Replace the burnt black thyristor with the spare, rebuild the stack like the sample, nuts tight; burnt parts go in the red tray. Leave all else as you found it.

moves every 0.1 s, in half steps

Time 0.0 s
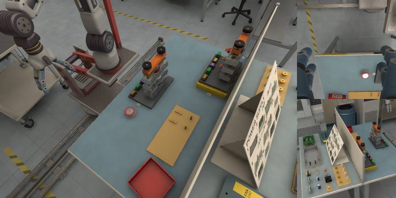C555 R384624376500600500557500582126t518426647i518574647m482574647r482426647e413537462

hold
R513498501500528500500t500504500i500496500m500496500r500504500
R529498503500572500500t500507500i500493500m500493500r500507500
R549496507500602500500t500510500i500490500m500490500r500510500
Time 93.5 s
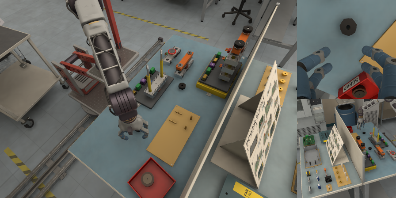C555 R465668329500600499600500499060t518462647i518538647m482538646r482462647e437558403

R459502639502548501500
R461504635502544501500
R461506629502536501500
R468508608502526501500
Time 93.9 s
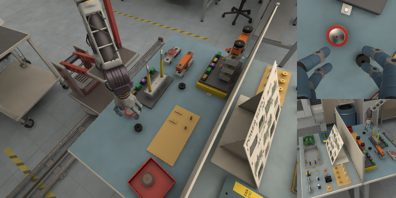C555 R458669356500600499596500471060t518462647i518538647m482538646r482462647e431546422

R480512572502514501500
R490514535502506501500
R496510511
hold
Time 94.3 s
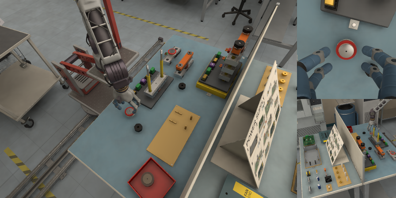C555 R456671363500600499594500466060t518462647i518538647m482538646r482462647e429544427

hold
hold
R500510500
R499524502
R499542502
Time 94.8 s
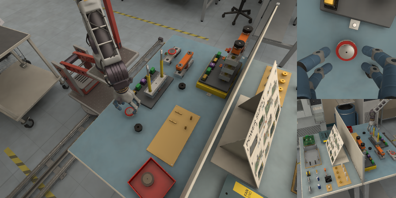C555 R456673363500600499594500466060t518462647i518538647m482538646r482462647e430545426

R500552500
R500548500
R500532500t500502500i500498500m500498500r500502500
R500516500t500505500i500495500m500495500r500505500
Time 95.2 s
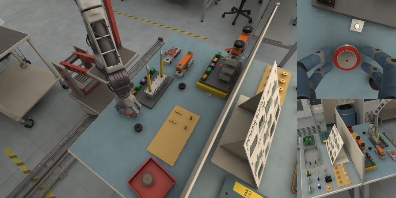C555 R456682363500600499594500466060t518462647i518537647m482538646r482462647e432547420

R500508500t500509500i500491500m500491500r500509500
Rt500511500i500489500m500489500r500511500
R500502500t500511500i500489500m500488500r500512500
Rt500506499i500491498m500492499r500509499
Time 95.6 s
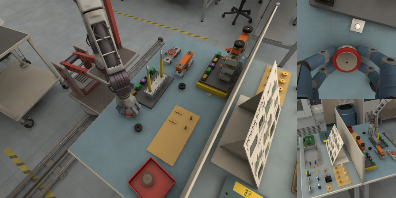C555 R456683363500600499594500466039t518473647i518528647m482528647r482472647e433548419

Rt500512496i500481494m500483495r500517495
R500498500t500519492i500471488m500473489r500527489
R500490500t500522492i500469487m500470488r500531487
R500474500t500521492i500469487m500470488
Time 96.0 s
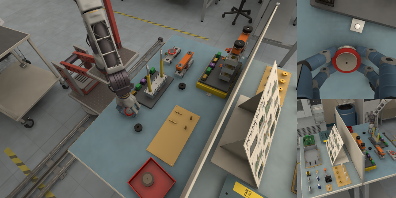C555 R456682363500600499594500466034t519475646i518526646m482525646r482475646e432548419

R500442500
R502408501
R507378505501496498500
R511366511502492501500
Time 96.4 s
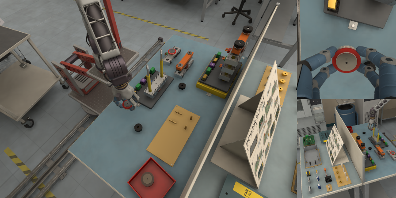C555 R456663364500600499595500468034t519475646i518525646m482525646r482475646e428543430

R519360518502490501500
R526364526500488500500
R537368536500486500500
R546374546500486500500
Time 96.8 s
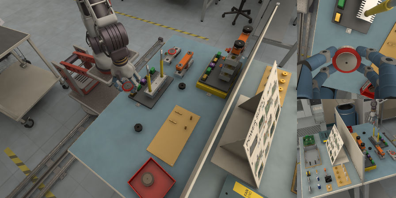C555 R462635370500600499597500476034t519475646i518525646m482525646r482475646e422538446

R559386558502486501500
R568400568503484499500
R581422578503486499500
R590442588500488500500
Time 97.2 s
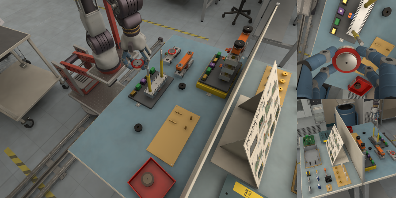C555 R477616384500600500599500486034t519475646i518525646m482525646r482475646e419537456

R595478592500490500500
R586510586501492498500
R559548558503494499500
R530574527
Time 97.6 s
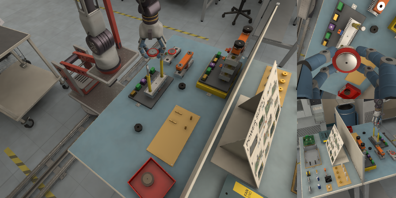C555 R492620398500600500600500491034t519475646i518525646m482525646r482475646e420537457

R510596506
R504604501
R500608500
R500608500
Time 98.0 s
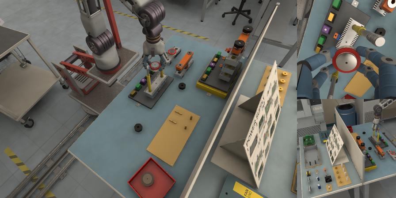C555 R492641399500600500600500491034t519475646i518525646m482525646r482475646e426538453

R499606502
R500600500
R498580499
R498558499
